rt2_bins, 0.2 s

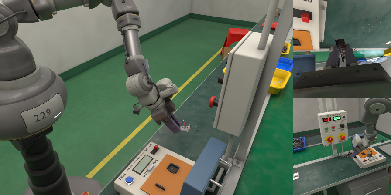R 510 274 113, 49 33 -81, -48 88 7, 20. Camera 771 -321 661, -46 70 -55, 83 55 0

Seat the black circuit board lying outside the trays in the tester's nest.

0 131 103 132 157 143 74 216
